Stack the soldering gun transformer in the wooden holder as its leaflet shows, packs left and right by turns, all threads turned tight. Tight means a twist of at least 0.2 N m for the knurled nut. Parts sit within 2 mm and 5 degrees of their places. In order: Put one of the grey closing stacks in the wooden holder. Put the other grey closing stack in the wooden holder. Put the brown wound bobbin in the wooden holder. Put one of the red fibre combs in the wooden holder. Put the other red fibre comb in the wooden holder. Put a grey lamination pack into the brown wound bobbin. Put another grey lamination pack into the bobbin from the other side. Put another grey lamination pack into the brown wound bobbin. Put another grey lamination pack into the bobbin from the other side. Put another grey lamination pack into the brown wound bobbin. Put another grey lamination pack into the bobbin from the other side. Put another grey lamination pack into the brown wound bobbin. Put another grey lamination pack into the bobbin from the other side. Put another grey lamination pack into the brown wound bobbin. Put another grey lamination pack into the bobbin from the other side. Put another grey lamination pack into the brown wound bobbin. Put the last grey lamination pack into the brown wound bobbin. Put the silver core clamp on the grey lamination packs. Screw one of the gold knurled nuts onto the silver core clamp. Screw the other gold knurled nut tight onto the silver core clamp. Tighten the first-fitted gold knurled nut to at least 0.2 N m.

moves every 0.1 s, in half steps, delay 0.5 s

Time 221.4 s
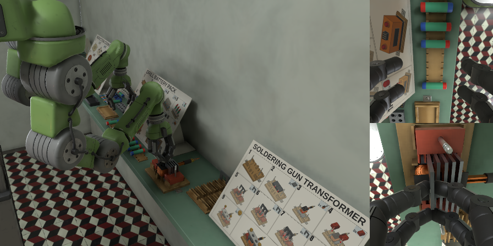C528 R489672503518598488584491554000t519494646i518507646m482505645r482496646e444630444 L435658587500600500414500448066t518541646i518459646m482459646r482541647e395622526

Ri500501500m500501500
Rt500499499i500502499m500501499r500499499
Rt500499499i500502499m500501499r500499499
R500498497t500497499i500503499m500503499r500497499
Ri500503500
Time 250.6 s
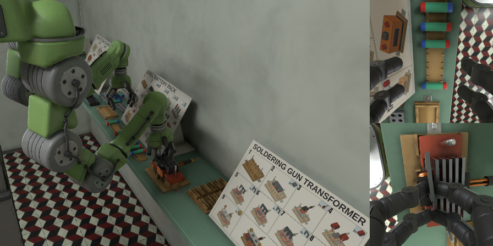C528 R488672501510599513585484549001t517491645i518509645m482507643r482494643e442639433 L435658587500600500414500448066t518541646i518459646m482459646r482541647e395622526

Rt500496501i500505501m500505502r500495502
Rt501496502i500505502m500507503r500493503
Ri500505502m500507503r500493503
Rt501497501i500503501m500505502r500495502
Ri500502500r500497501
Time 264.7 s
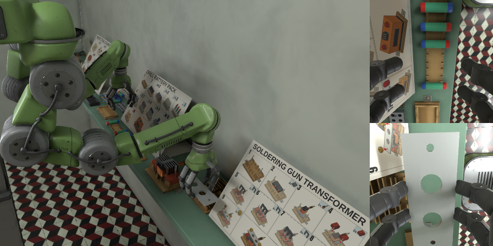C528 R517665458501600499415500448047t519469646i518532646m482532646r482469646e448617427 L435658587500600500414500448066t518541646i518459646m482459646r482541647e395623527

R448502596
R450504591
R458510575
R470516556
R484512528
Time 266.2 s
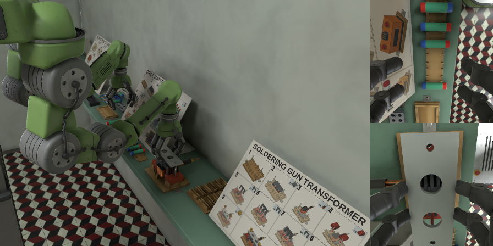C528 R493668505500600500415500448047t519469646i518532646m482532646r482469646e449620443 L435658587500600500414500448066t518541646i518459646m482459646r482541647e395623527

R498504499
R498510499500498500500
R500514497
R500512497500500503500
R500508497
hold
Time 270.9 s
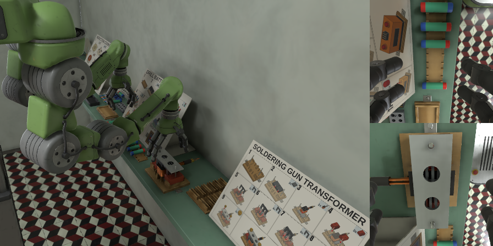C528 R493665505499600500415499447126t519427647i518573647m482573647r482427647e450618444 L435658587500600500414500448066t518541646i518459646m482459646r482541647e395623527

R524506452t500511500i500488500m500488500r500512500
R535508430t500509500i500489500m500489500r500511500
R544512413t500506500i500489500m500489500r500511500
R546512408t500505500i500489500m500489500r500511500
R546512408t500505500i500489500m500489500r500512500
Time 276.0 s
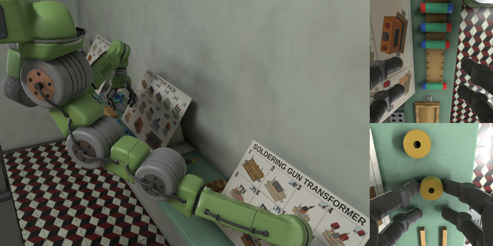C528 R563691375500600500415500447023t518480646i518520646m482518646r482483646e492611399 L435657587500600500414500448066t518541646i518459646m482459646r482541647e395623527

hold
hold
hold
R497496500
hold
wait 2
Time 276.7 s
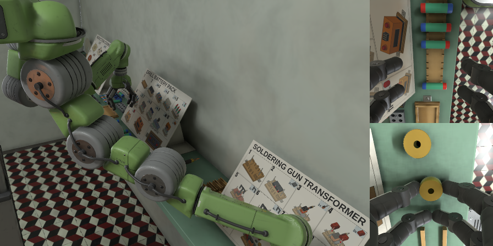C528 R563691375500600500415500447021t518482646i518519646m482508643r482493643e492611399 L435657587500600500414500448066t518541646i518459646m482459646r482541647e395623527

R497482500
R496464502
R495438506498498499500
R491416516500494500500
R483410535500484500500
R474418557500474500500
R466440576500464503500e463484539 Le502502501
R459462589500456503500
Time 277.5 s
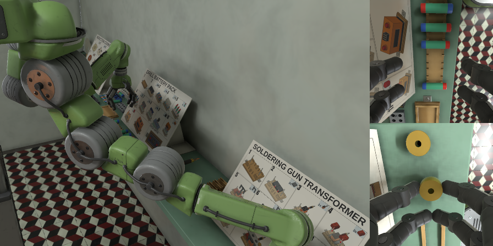C528 R563684375500600500415500447021t518482646i518519646m482508643r482493643e490610400 L435657587500600500414500448066t518541646i518459646m482459646r482541647e395623527

R457482598500452503500
R455494601502452501500
R456498599502452501500
R456500599502452501500
R455500601502452501500
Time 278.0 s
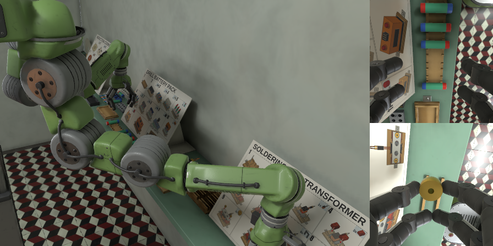C528 R556666391501600499432500426021t518482646i518519646m482508643r482493643e480607408 L435657587500600500414500448066t518541646i518459646m482459646r482541647e395623527

R455500601502452501500
R456500599500452503500
R457500598500452503500e472516526
R457500598502452501500e475520526
R454500598502452501500e476512524
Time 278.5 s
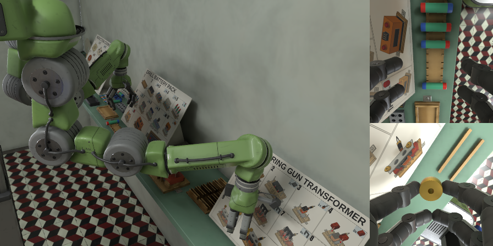C528 R544666418501600500471500404021t518482646i518519646m482508643r482493643e467610419 L435658587500600500414500448066t518541646i518459646m482459646r482541647e395623527

R454498598502452501500e479502524
R454498595502452501500e483508522
R448498593503452500500e482510521
R442500590502452501500e480506520
R438498587502454501500
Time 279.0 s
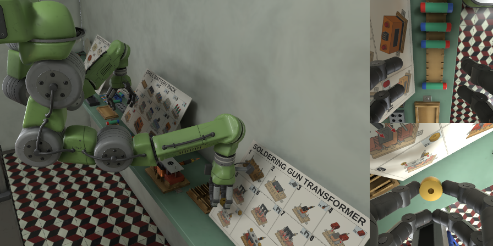C528 R533666445500600499516499401021t518482646i518519646m482508643r482493643e459613426 L435658587500600500414500448066t518541646i518459646m482459646r482541647e395623527

R430500580502454501500
R424500575502454501500
R424498569502456501500
R431498554502462501500
R445498539502472501500
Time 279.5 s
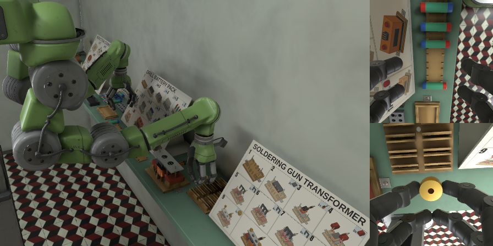C528 R518666471500600499557499418021t518482646i518519646m482508643r482493643e453614432 L435658587500600500414500448066t518541646i518459646m482459646r482541647e396623527

R469500521502484501500
hold
hold
hold
hold
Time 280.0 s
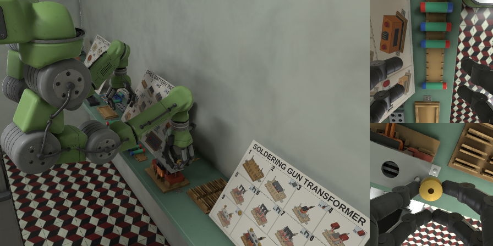C528 R499666488500600499583499445021t518482646i518519646m482508643r482493643e446614433 L435658587500600500414500448066t518541646i518459646m482459646r482541647e396623527

hold
hold
R500500497
R501500496
hold
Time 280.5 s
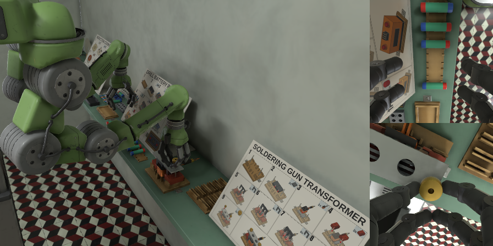C528 R498666489500600499585500447021t518482646i518519646m482508643r482493643e446614434 L435658587500600500414500448066t518541646i518459646m482459646r482541647e396623527

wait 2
R498504499
R498508499
R498510499
R498510499
R498510499
R498510499
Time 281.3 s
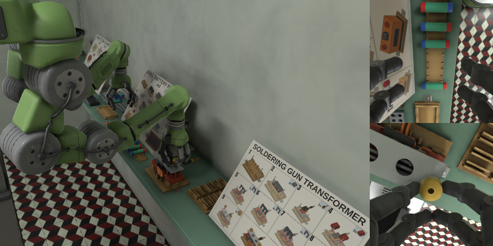C528 R499666488500600499585500447021t518482646i518519646m482508643r482493643e446614433 L435658587500600500414500448066t518541646i518459646m482459646r482541647e396623527

hold
hold
R498500499
hold
hold
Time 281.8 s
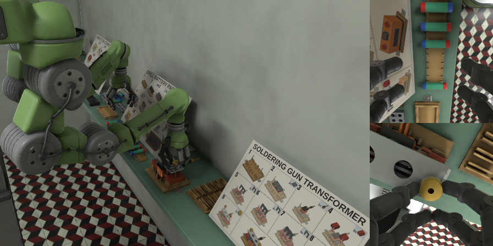C528 R499669488500600499585500447021t518482646i518519646m482508643r482493643e446616433 L435658587500600500414500448066t518541646i518459646m482459646r482541647e396623527

hold
R495500503500548500500
R489500509501598498500
R489500512501616498500
R493500515501616498500
R497500516500616500500
R500500516502618501500
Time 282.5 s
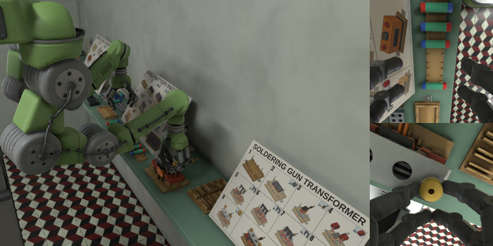C528 R498670489500600499576500435020t518482646i518519646m482508643r482493643e446617434 L435658587500600500414500448066t518541646i518459646m482459646r482541647e396623527

R502500515502618501500
R507500514500616500500
R511500512500616500500
R513500509500618500500
R514500505500618500500
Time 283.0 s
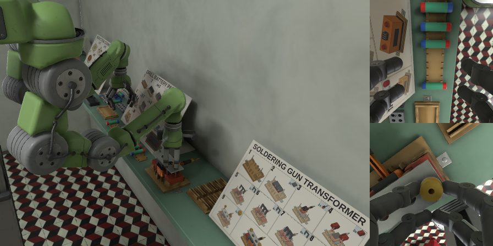C528 R497670493500600500478500402020t518482646i518519646m482508643r482493643e447622436 L435658587500600500414500448066t518541646i518459646m482459646r482541647e396623527

R516500503500618500500
R517500499500618500500
R515498495500616500500
R514500491501616498500
R513500488501616498500e505508497
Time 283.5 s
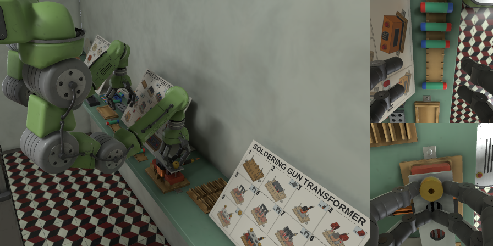C528 R500670496500600500403500475020t518482646i518519646m482508643r482493643e451627440 L435658587500600500414500448066t518541646i518459646m482459646r482541647e396623527

R510498485500618500500e502502494
R507500482500618500500e501500493
R503500481500616500500e498500490
R499500480500616500500e495502490
R495500482500618500500e492502488
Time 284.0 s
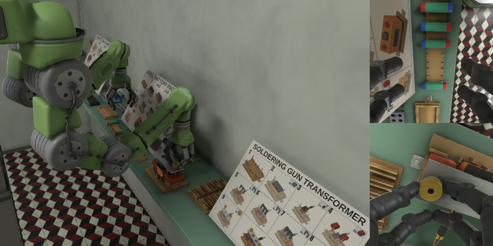C528 R504670495500600500433500575020t518482646i518518646m482508643r482493643e453631442 L435658587500600500414500448066t518541646i518459646m482459646r482541647e395623527

R492500482500618500500e491502489
R489500485501618498500e491502489
R485500487501618498500e489506491
R484500491500618500500e491510492
R484500494500610500500t500506498i500490497
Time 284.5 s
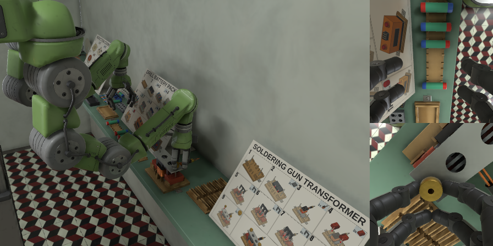C528 R505670490500600500536500593020t518482646i518518646m482508643r482493643e453631439 L435658587500600500414500448066t518541646i518459646m482459646r482541647e395623527

R490500496500568500500t500502499i500497499m500499500r500501500
R496500499500524500500t500499500i500501500m500501500r500499500
Rt500499500m500502500r500498500
Rt500498500i500502500m500502500r500497500
Rt500498500i500502500m500503500r500497500
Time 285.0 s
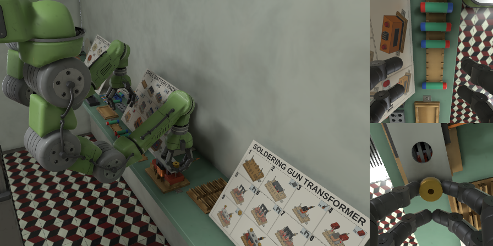C528 R502670488500600500599500512020t518482646i518518646m482508643r482493643e450633436 L435658587500600500414500448066t518541646i518459646m482459646r482541647e395623527

Rt500497500i500503500m500503500r500497500
R500498497500492500500t500499500i500502500m500507501r500493501
R507496498500450500500i500501500m500509502r500491502
R513494501500406500500m500509503r500491503
R514494505500386500500t500500501i500500501m500507503r500493503
R513496509500382500500r500495502
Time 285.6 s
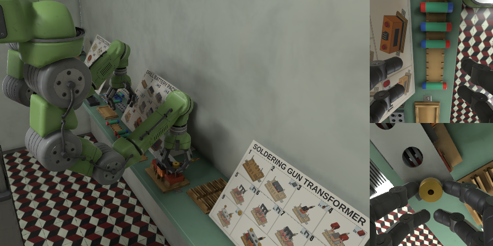C528 R501670488500600500600500501027t518478646i518522646m482511643r482490643e449633436 L435658587500600500414500448066t518541646i518459646m482459646r482541647e395623527

R512498513500380500500
R509498514500380500500t500499500m500501500
R505498515500380500500m500501500e506474508 Le502502501
R500498516500380500500
R494498516503380500500
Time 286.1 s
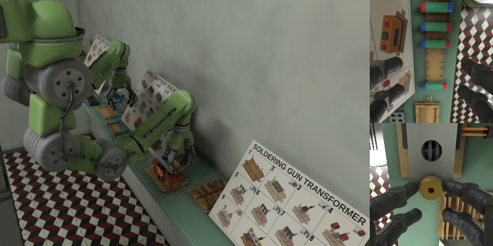C528 R504669489500600500569500573029t518478647i518523647m482522646r482479646e451629438 L435658587500600500414500448066t518541646i518459646m482459646r482541647e395623527

R490500515503380500500
R488500514500380500500
R485500511500382500500
R483498507500382500500
R482498503500380500500
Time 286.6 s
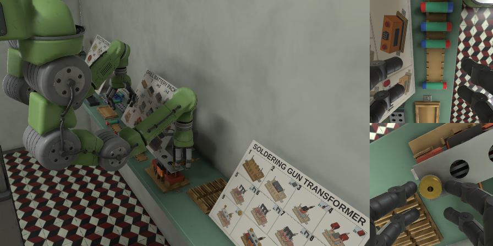C528 R505669494500600500464500593030t518477647i518523647m482523647r482478646e453623440 L435658587500600500414500448066t518541646i518459646m482459646r482541647e396623527

R480498499501380498500
R481498494501382498500
R482500490500382500500
R483500486500380500500
R488498484500380500500
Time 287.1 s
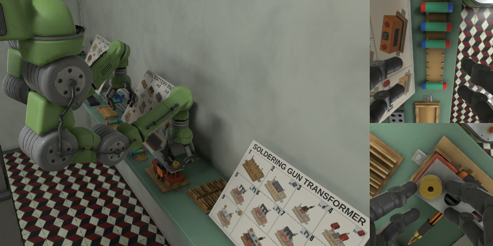C528 R501669497500600500400500507030t518477647i518523647m482523647r482478646e451619440 L435658587500600500414500448066t518541646i518459646m482459646r482541647e396623527

R492498482500380500500e492498488
R494500479500380500500e494510489
R497500479500382500500e494510489
R501498480500382500500e497502492
R507498482500380500500t500503500i500497500m500497500r500503500e500500494
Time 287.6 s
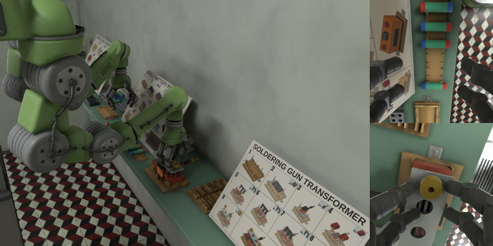C528 R497669494500600500450500414030t518477647i518523647m482523647r482478646e447615436 L435658587500600500414500448066t518541646i518459646m482459646r482541647e396623527

R510500482500380500500t500506500i500494500m500495500r500505500e503500497
R510500485500388500500e504500498
R508498491500428500500t500506500i500494500m500495500r500505500
R503498497500482500500t500500499i500499499m500495500r500505500
R493500502500546500500t500513494i500480492m500483493r500517493
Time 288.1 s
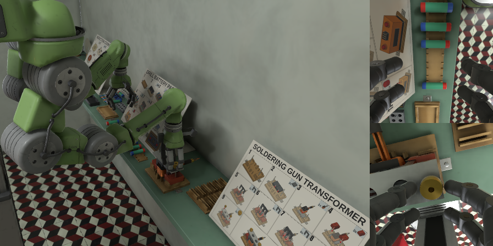C528 R497669490500600500556500417029t518477647i518522647m482522647r482478647e445617433 L435658587500600500414500448066t518541646i518459646m482459646r482541647e396623527

R488500508500594500500t500525487i500465481m500469483r500530483
R487498512500616500500t501531484i500459475m500466478r500533478
R490498515500620500500t501529485i500460476m500475484r500525484e504512511
R494498516500620500500
R498498517500620500500t500528486i500461477m500476485r500524485
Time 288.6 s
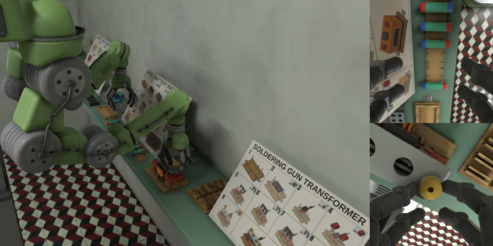C528 R499669488500600500583500444021t518481647i518518647m482512645r482488645e446617433 L435658587500600500414500448066t518541646i518459646m482459646r482541647e396623527

R504498517500620500500i500461478m500477486r500523486
R505498515500620500500t500527487i500462478
R509498514501620498500t500526487m500478487r500522487
R512498511501620498500i500463479
R515498507500620500500m500479487
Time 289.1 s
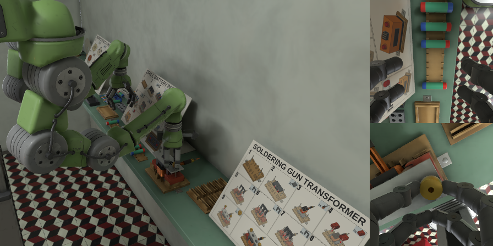C528 R497670493500600500487500401018t519483646i518518646m482505641r482495641e447622436 L435658587500600500414500448066t518541646i518459646m482459646r482541647e396623527

R516498503500620500500t500525488i500463480r500521488
R517498499500618500500
R517498496500618500500
R515498492500620500500
R513498488500620500500i501464480m500480488
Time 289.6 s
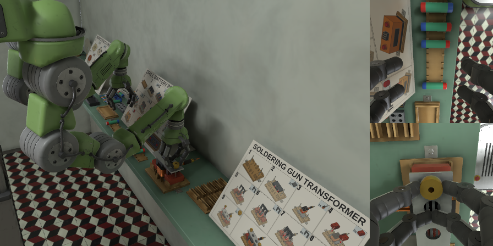C528 R500670496500600500405500469018t519483646i518518646m482505642r482495641e450627440 L435658587500600500414500448066t518541646i518459646m482459646r482541647e396623527

R510498485500620500500e507504498
R507498482500620500500e501494493 Le502502501
R503498481500620500500t500525488i501465481r500520488e496494489 Le502504501
R499498480500620500500m500481489r500520489e495498490 Le502504501
R496498480500620500500i501465482
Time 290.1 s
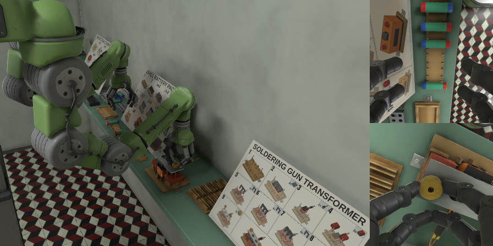C528 R504670495500600500430500572018t519483646i518517646m482505642r482495642e454631442 L435658587500600500414500448066t518541646i518459646m482459646r482541647e395623527

R492498482500620500500i501465482
R488498484500620500500t500524489i501465482
R485498487500620500500
R484498491500620500500i501466482r500519489
R481498494500610500500t500518493i501474488m500486493r500514493
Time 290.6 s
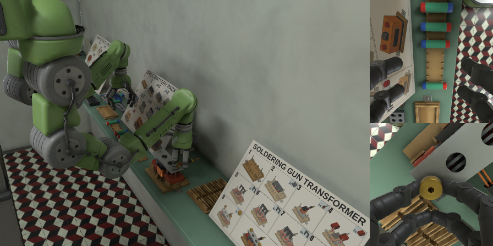C528 R505670490500600500534500594018t518483646i518517646m482505642r482495642e453631439 L435658587500600500414500448066t518541646i518459646m482459646r482541647e395623527

R487498497500570500500t500507498i500491497m500495498r500505498
Rt500499500i500501500m500501500r500499500
R498500499500504500500i500501500
Rt500499500i500501500m500501500r500499500
Rt500498500i500502500m500502500r500498500
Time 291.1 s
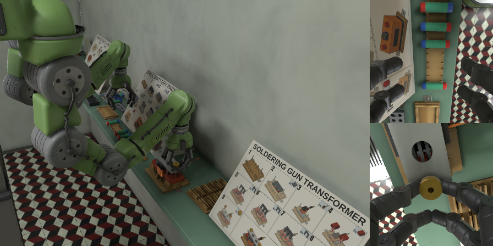C528 R502670487500600500599500513019t518483646i518518647m482505642r482495642e450635437 L435658587500600500414500448066t518541646i518459646m482459646r482541647e395623527

Rt500495500i500504500m500507501r500493501
Rm500511502r500489502
Rt500498500i500502500m500511503r500489503
Rt500501500m500509503r500491503
R504498498500470500500
R511498499500420500500m500503501r500497501
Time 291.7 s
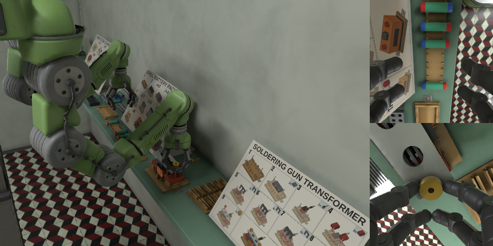C528 R501670488500600500600500501027t518478647i518521647m482509643r482491643e450635437 L435658587500600500414500448066t518541646i518459646m482459646r482541647e396623527

R516500503500390500500
R515500507500382500500m500501500r500499500
R512498511500380500500m500501500r500499500
R509498514500380500500
R504498517500382500500
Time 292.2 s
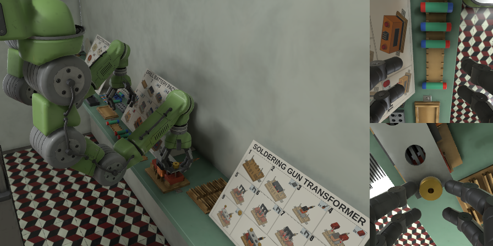C528 R502670488500600500596500529030t518477647i518523647m482522646r482479646e451634437 L435658587500600500414500448066t518541646i518459646m482459646r482541647e395623527

R501498517500382500500
R497498516500380500500
R493498515502380501500
R488498514502380501500
R485500511501382498500
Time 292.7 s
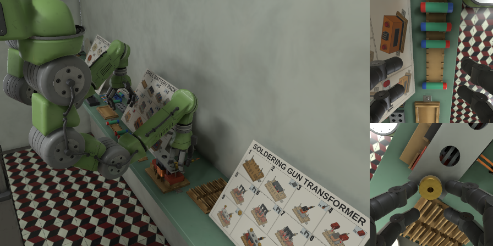C528 R506670491500600500517500599030t518477647i518523647m482523646r482477646e453629440 L435658587500600500414500448066t518541646i518459646m482459646r482541647e396623527

R485500508501382498500
R483498504500380500500
R482498500500380500500
R480500496500380500500
R481498491500382500500
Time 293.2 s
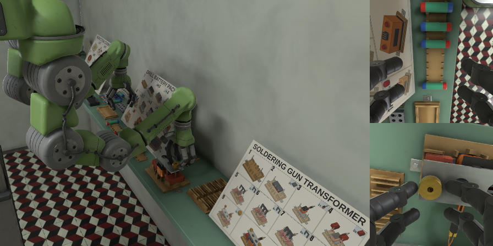C528 R504670496500600500418500558030t518477647i518523647m482523646r482477646e452625441 L435658587500600500414500448066t518541646i518459646m482459646r482541647e395623527

R484498488500382500500
R486500485500380500500
R489498482500380500500
R493498481502380501500
R496500480500380500500
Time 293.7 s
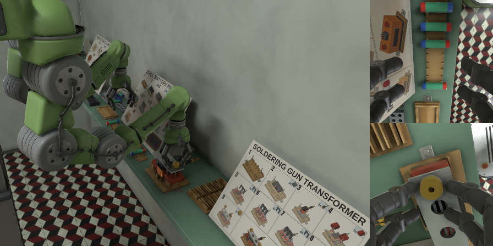C528 R499670496500600500412500452030t518477647i518523647m482523646r482477646e449621439 L435658587500600500414500448066t518541646i518459646m482459646r482541647e395623527

R500500479500382500500
R504498480500382500500t500501500i500498499e497494492
R510498482500380500500t500505500i500494499m500495500r500504500e501500496
R512498486500380500500t500505500e504502498
R509500489500410500500t500505500i500495500r500504500
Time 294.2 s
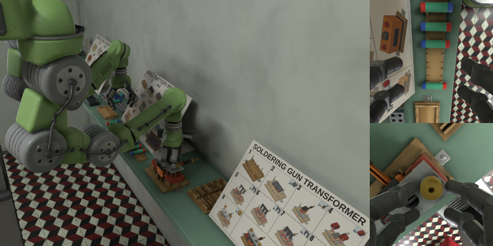C528 R497670492500600500506500400030t518477647i518523647m482523646r482477646e446617434 L435658587500600500414500448066t518541646i518459646m482459646r482541647e396623527

R504500493500460500500t500500499i500501500m500495500r500505500
R496498499500522500500i500501500
R489500506500578500500t500503499i500498499m500499500r500501500
R487500512500610500500t500517494i500478491m500482492r500518492
R488500514500620500500t500529487i500462479m500466480r500534480
